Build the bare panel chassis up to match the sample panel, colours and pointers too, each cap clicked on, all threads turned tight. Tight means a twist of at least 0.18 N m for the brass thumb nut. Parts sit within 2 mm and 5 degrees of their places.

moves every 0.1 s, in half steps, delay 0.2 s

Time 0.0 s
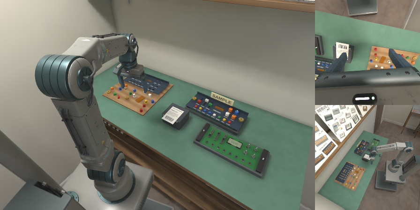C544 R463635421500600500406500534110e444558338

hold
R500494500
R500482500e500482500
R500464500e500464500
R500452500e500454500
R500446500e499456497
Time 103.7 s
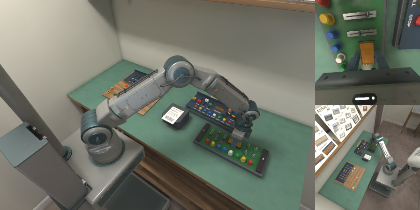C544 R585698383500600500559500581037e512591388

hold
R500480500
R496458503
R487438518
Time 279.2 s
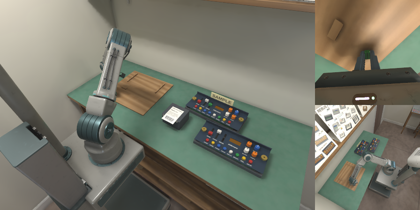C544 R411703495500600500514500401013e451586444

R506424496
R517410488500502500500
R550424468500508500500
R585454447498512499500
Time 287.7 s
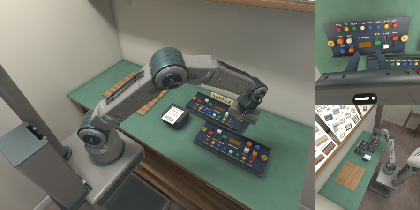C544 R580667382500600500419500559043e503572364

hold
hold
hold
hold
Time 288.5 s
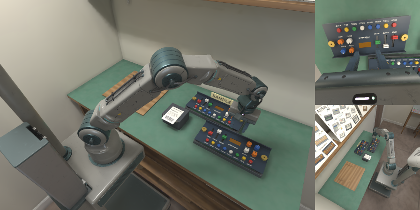C544 R580667382500600500419500559043e503572364

hold
hold
hold
hold
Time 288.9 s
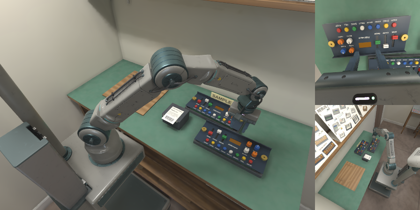C544 R580667382500600500419500559043e503572364

done
